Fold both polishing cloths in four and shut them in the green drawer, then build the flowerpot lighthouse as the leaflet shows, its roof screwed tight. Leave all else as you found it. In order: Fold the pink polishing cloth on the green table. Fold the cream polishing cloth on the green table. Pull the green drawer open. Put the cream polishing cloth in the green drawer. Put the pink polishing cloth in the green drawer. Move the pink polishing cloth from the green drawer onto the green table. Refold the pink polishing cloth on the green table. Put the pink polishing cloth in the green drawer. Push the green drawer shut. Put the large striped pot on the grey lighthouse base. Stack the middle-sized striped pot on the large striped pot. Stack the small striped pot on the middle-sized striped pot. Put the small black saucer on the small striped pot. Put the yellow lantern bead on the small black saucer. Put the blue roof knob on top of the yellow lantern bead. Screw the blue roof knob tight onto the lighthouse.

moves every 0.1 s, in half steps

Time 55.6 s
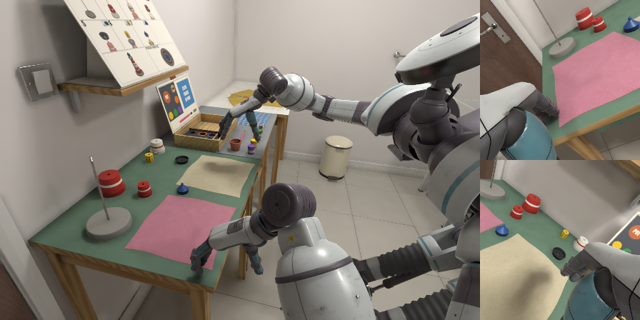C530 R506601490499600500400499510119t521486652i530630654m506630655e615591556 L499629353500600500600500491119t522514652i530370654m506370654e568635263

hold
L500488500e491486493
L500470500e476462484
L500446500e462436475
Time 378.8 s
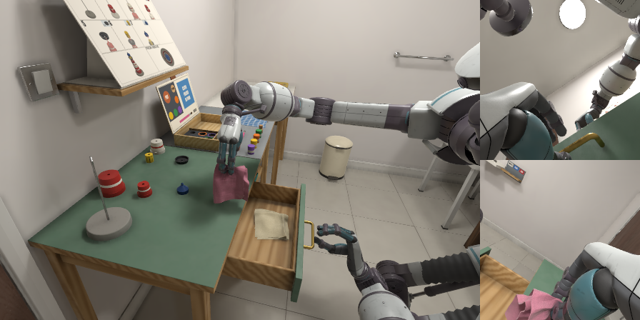C530 R496599423494597475477475406000t521547654i530567655m506566656e594582517 L576656406404483524483598504026t521465653i530418655m506419654e603659286

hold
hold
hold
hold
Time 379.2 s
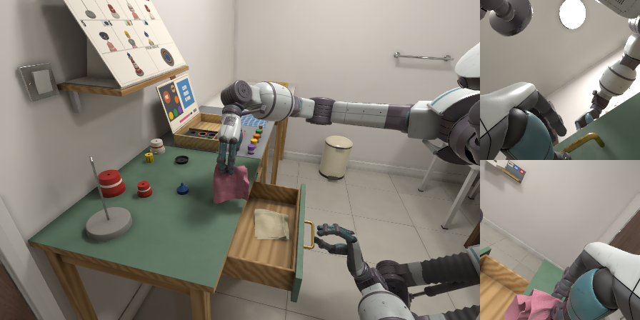C530 R496599423494597475477475406000t521547654i530567655m506566656e594582517 L576656406404483524483598504026t521465653i530418655m506419654e603659286

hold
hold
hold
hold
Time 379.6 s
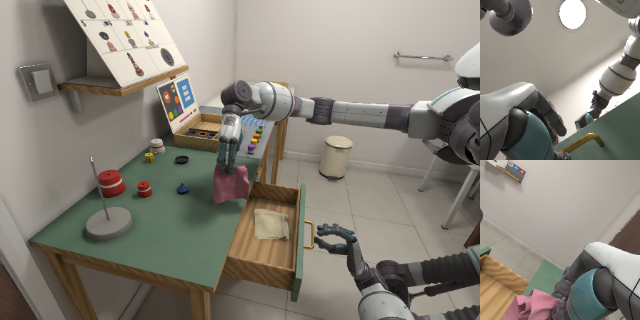C530 R496599423494597475477475406000t521547654i530567655m506566656e594582517 L576656406404483524483598504026t521465653i530418655m506419654e603659286

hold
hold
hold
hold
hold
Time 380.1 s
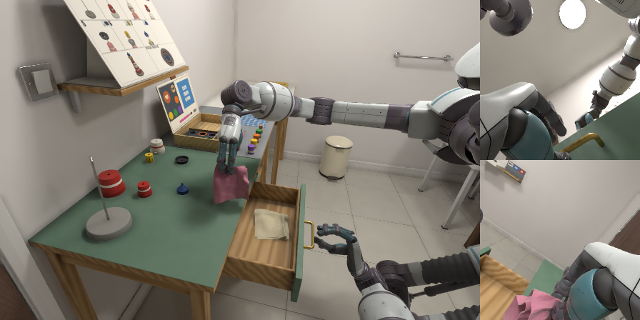C530 R496599423494597475477475406000t521547654i530567655m506566656e594582517 L576656406404483524483598504026t521465653i530418655m506419654e603659286

R514498476
R530496449498500500500
R543494425e500500498
R550492413498502500500e495496495
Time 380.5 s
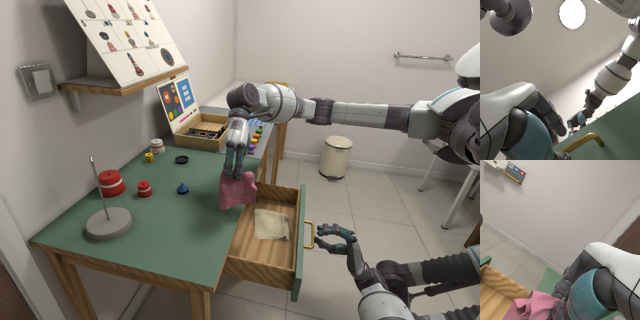C530 R503598411494597475477474406000t521547654i530567655m506566656e594583517 L576656406404482524483598504026t521465653i530418655m506419654e603659286

R552492406e492498492
R550496405496500501500e486500485
R541502401e477500473
R534510398e470504464
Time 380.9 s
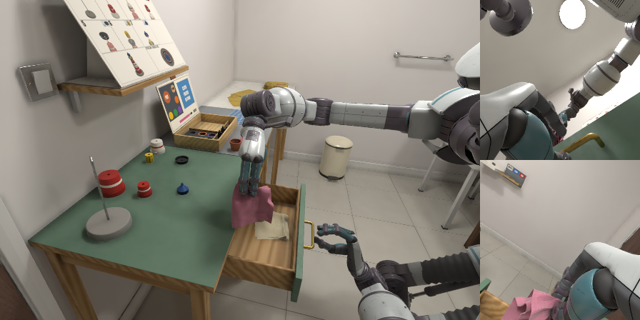C530 R513597390493596473477473407000t521547654i530567655m506566656e591582514 L576656406404482524483598504026t521465653i530418655m506419654e603659286

R525518395498500500500e466508455
R514522395e462510448
R513528396496500501500e460510442
R512534402e465514445
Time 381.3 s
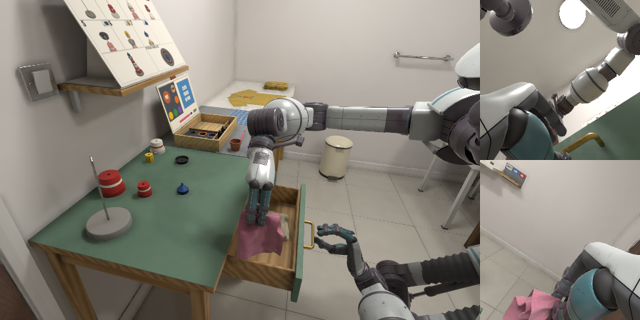C530 R517603367493596472476471407000t521547654i530567655m506566656e583583502 L576656406404483524483598504026t521465653i530418655m506419654e603659286

R508550428e479524458
R506568457e494536475
R506576492e510542498
R507570519e523544517
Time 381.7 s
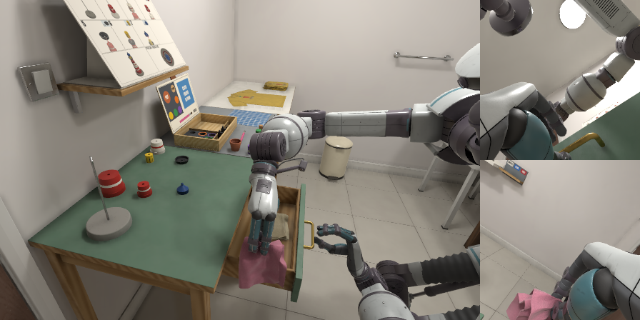C530 R518617360493596472477471407000t521547654i530567655m506566656e580590496 L576656406404483524483598504026t521465653i530418655m506419654e603659286

R510554539498500500500e534538535
R513540552496500501500e538528544
R515530558
R515532558
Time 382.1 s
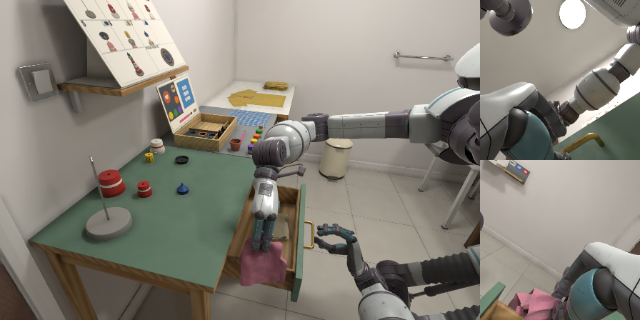C530 R521625371492595470477469408000t521547654i530567655m506566656e588596505 L576656406404483524483598504026t521465653i530418655m506419654e603659286

R514532554498500500500
R513538550
R512542547
R511544543498500499500e536520528
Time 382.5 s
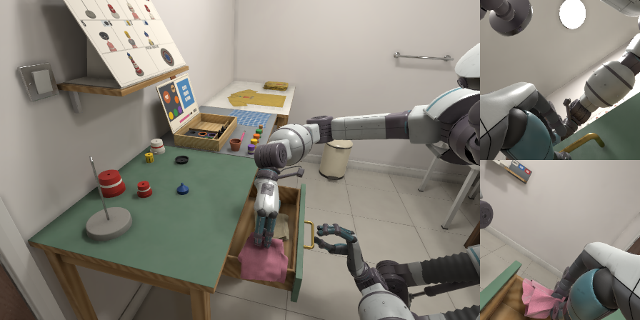C530 R523634381492595469477468408000t521547654i530567655m506566656e597602513 L576656406404483524483598504026t521465653i530418655m506419654e603659285

R510544541e536520526
R510544541e533518523
R509542537
R509538537
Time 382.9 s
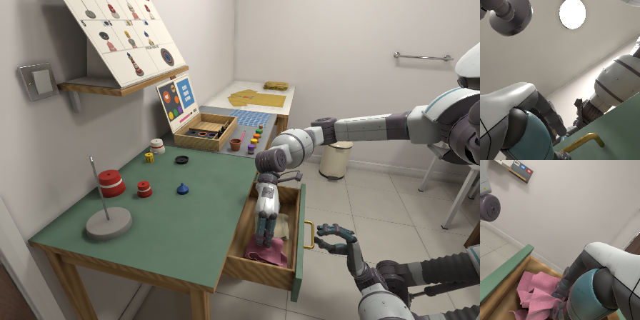C530 R525643390492594468476467409000t521547654i530567655m506566656e604606518 L576656406404483524483598504026t521465653i530418655m506419654e603659286

R509536537
R510536539
R509532535502498500500
R508530533504498499500
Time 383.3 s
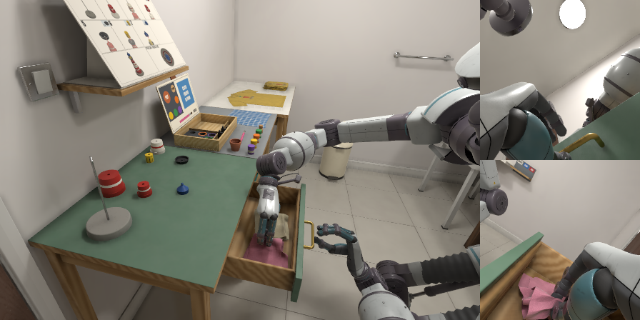C530 R528650398492595469477468408000t521547654i530567655m506566656e611609522 L576656406404483524483598504026t521465653i530418655m506419654e603659286

R506526530504500499500e516496514
R506522525504500499500
R504512516504500499500
R501506506
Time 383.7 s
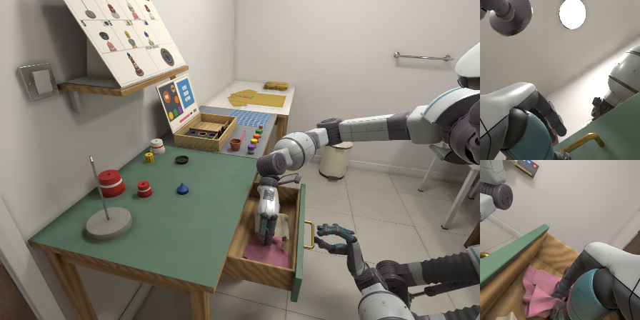C530 R529654402493596471477470407000t521547654i530567655m506566656e613609524 L576656406404483524483598504026t521465653i530418655m506419654e603659286

hold
R500500500
Rt501516495
Rt501509497i499496498m500500498
Rt500495499i499509500m500512500
Rt500485499i499514500m500518499
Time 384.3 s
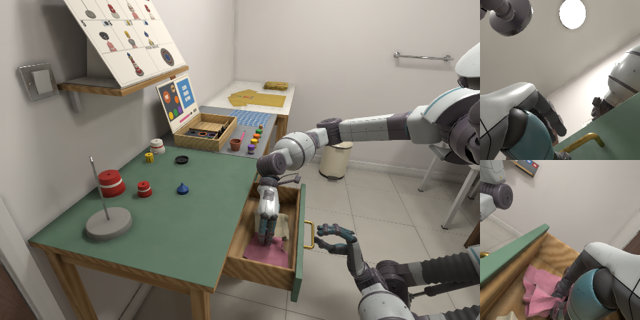C530 R529654402493596472477471407001t521547654i530569655m506569655e613609524 L576656406404483524483598504026t521465653i530418655m506419654e603659286

Rt500482499i500517500m500517499
Rt500486500
Rt500495500
Rt500499500i500501500
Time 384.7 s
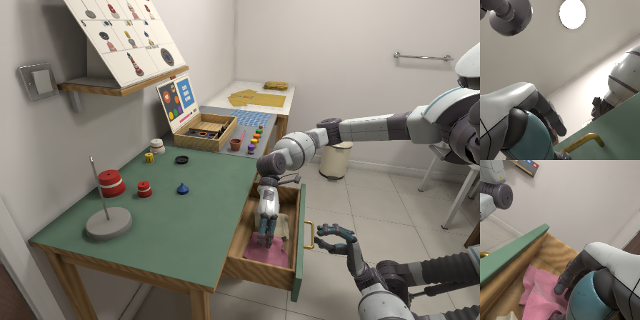C530 R529654402493596472477471407035t521530653i530586655m506585654e613609524 L576656406404483524483598504026t521465653i530418655m506419654e603659286

hold
hold
R500496500
R501480498508500498500
R503464495516500496500
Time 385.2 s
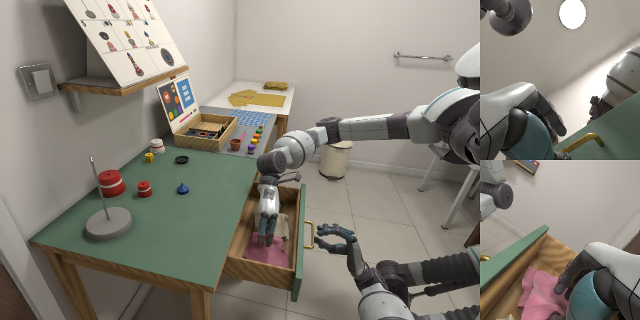C530 R529651402494597475476474406034t521531653i530585655m506585654e612607524 L576656406404483524483598504026t521465653i530418655m506419654e603659286

R502458493519500495500
R503464495517500496500
R501476498
R502492500504500499500
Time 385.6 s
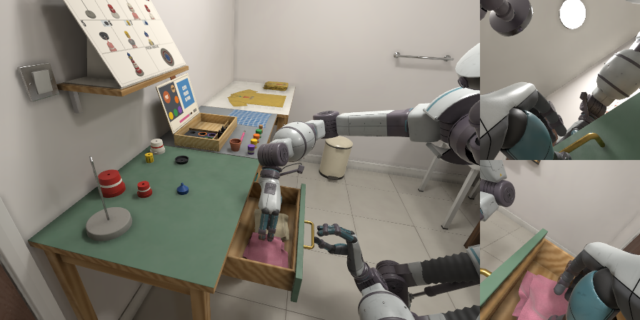C530 R529645402496599484476484404034t521531653i530585655m506585654e607600523 L576656406404482524483598504026t521465653i530418655m506419654e603659286

R500500500
hold
hold
hold
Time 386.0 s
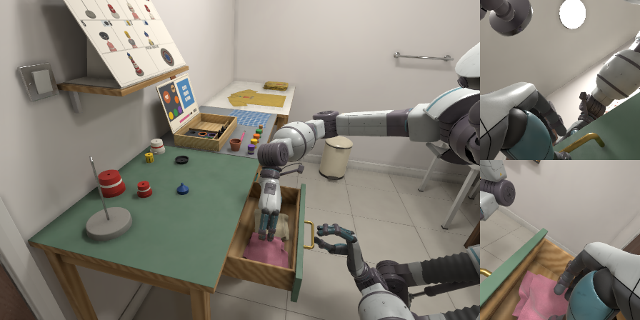C530 R529645402496599485476484404034t521531653i530585655m506585654e606599523 L576656406404483524483598504026t521465653i530418655m506419654e603659286

R513506495508500498500
R524514488516500496500
R527520483517500496500e476480488
R523526486517500496500
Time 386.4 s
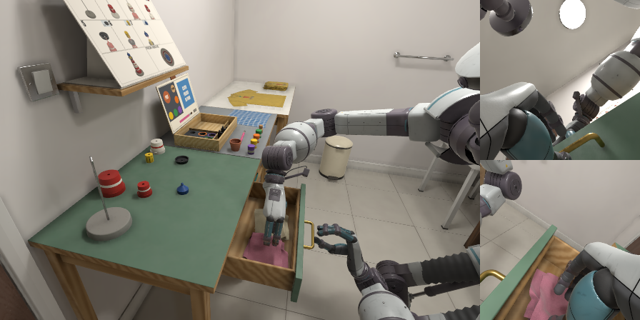C530 R534649400499600495475495403034t521531653i530585655m506585654e603597521 L576656406404483524483598504026t521465653i530418655m506419654e603659286

R516532492512500497500
R505530497
R500496500502500500500
R496454501
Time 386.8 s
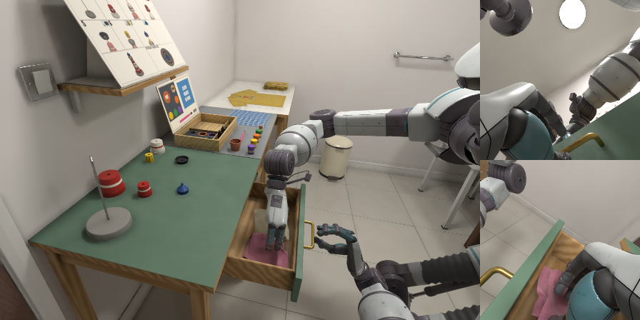C530 R535651399500600499475499403034t521531653i530585655m506585654e601597520 L576656406404483524483598504026t521465653i530418655m506419654e603659286

R496426501e488460503
R496422501e489456505
R496434501
R498454500
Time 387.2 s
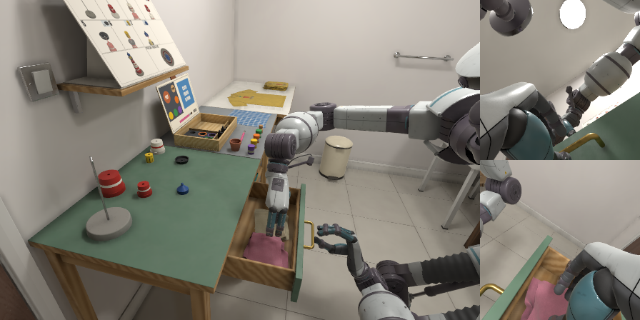C530 R535636399500600499475499403034t521531653i530585655m506585654e599589520 L576656406404482524483598504026t521465653i530418655m506419654e603659286

R498476500
hold
R500500500
hold
R500494500 L496500501
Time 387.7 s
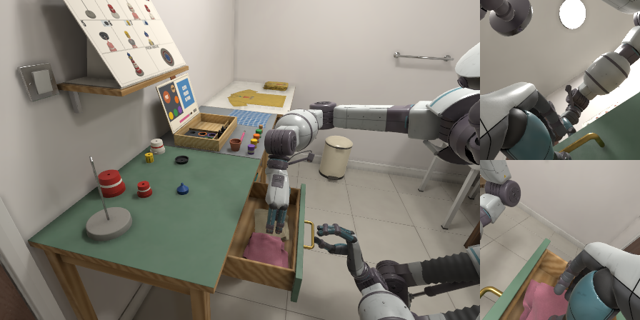C530 R534634399500600499475499403034t521531653i530585655m506585654e599588520 L576656406404483524483598504026t521465653i530418655m506419654e603659286

R497472503502504500500 L482500503i500501500
R491446504502510500500 L467498506t500499500i500502500m500501500
R482428511500520500500 L461498508t500496500i500505500m500504500
R473422517500530500500e499450511 L463498509i500505500
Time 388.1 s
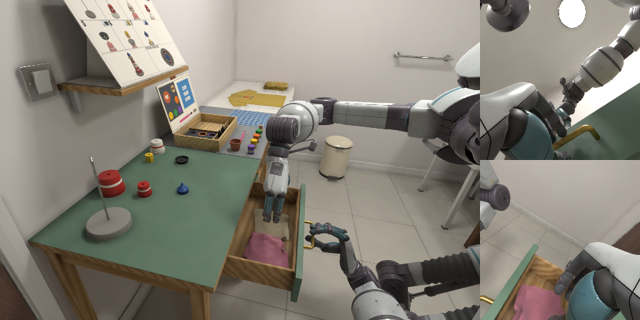C530 R532622401500600500465500406034t521531653i530585655m506585654e598583521 L569656407404482524483598504021t521463653i530421655m506421654e601658286

R467430523502536501500e501448512 L473500507t500496500m500504500
R463444526502538501500e502458510 L481500505m500501500
R463452526500538500500e501470506 L484500502t500501500
R463456524500536500500e502470508 L478498504t501500500i500501500
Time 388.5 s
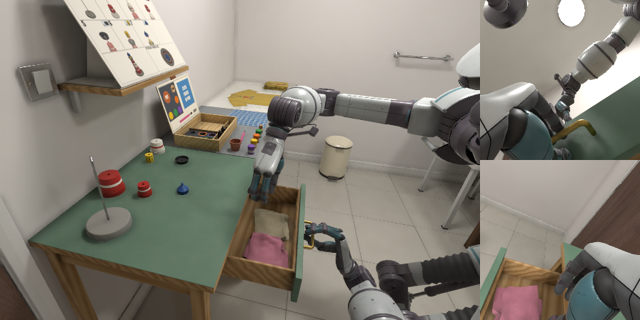C530 R525609406500600500441500420034t521531653i530585655m506585654e598574523 L567656408404483524483599504015t521459652i530424655m506423654e600658287

R468466521500530500500 L467496506t500497499i500504499m500502500
R477476514500520502500 L455496509t501493498i500506498m500503499
R487490507500510502500 L434496517t501492498i500506498m500503499e470490520
R497498503 L412496520e461486526
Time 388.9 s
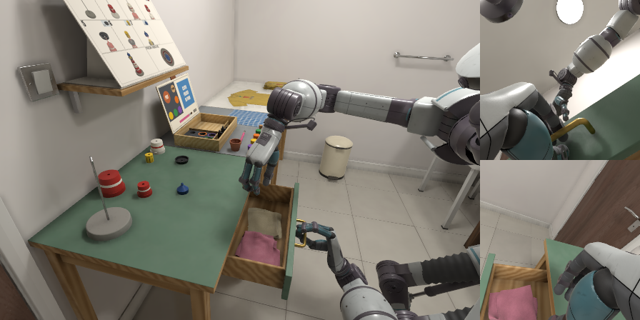C530 R521604409500600500431500428034t521531653i530585655m506585654e598570523 L558656410404483524484599504004t522452650i530430653m506426653e597657289

L397496524t500498500i500501500e458486529
L393498525t500501501e458488531
L393496525i500499500e459488533
L393494525t499511504i500494502m500498501e461486533
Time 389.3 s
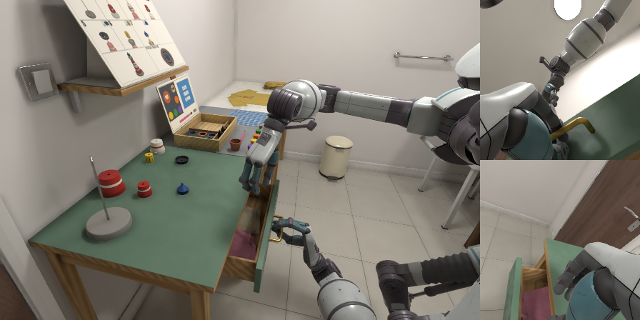C530 R521605409500600500431500428034t521531653i530585655m506585654e598570524 L538656415404483524483599504001t523449650i530430653m506426653e589655294

L394496523t499513504e464486536
L392496523t499515505e464486538
L392498523t498516504e465486540
R498502500 L396500522t497517504e465488540
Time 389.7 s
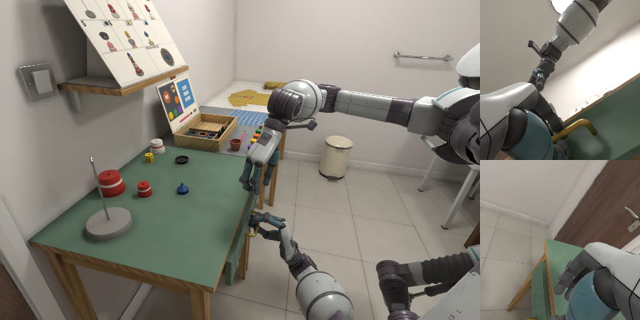C530 R521605409499600500431500428034t521531653i530585655m506585654e598570524 L518656420405482524483598504009t523453652i530425655m506424654e582652301

L414500520t497518504e472490536
L435502512t497518504e480492528
L458502507t496519504
Lt496519503
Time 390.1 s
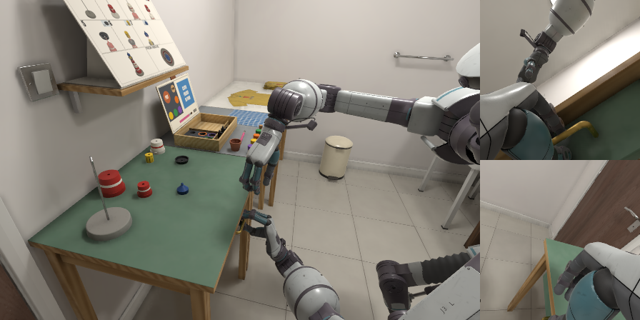C530 R521604409499600500431500428034t521531653i530585655m506585654e598570524 L508655422405482524483598504012t523457653i530425655m506424654e578650306

L487506499500498500500t496518503
Lt496518502
hold
hold
